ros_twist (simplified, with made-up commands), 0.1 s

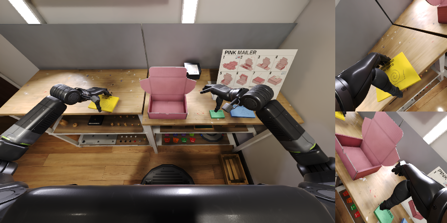R 454 -218 132, 21 12 -97, 84 48 24, 96, tips 15 -14 122, 21 108 123, 4 108 125, -13 109 121, -28 107 101. L 503 376 64, 8 2 -100, -97 22 -7, 96, tips 16 13 123, 21 -105 125, 4 -103 125, -13 -103 122, -27 -96 107. Base. Head 0 54. Camera 79 1 586, 56 0 -83, 0 -100 0

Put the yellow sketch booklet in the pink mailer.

right_twist: {linear: {x: 0.000, y: 0.000, z: 0.000}, angular: {x: 0.00, y: 0.00, z: 0.00}}
right_gripper: {position: 0.096}
right_thumb: {thumb_x: 0.000, thumb_y: 0.000, thumb_z: 0.000}
right_index: {index_x: 0.000, index_y: 0.000, index_z: 0.000}
right_middle: {middle_x: 0.000, middle_y: 0.000, middle_z: 0.000}
right_ring: {ring_x: 0.000, ring_y: 0.000, ring_z: 0.000}
right_little: {little_x: 0.000, little_y: 0.000, little_z: 0.000}
left_twist: {linear: {x: -0.045, y: -0.115, z: 0.098}, angular: {x: -0.04, y: -0.21, z: 0.14}}
left_gripper: {position: 0.087}
left_thumb: {thumb_x: 0.000, thumb_y: 0.000, thumb_z: 0.000}
left_index: {index_x: 0.000, index_y: 0.000, index_z: 0.000}
left_middle: {middle_x: 0.000, middle_y: 0.000, middle_z: 0.000}
left_ring: {ring_x: 0.000, ring_y: 0.000, ring_z: 0.000}
left_little: {little_x: 0.000, little_y: 0.000, little_z: 0.000}
cmd_vel: {linear: {x: 0.000, y: 0.000}, angular: {z: 0.00}}
head: {pan: 0.00, tilt: 0.00}
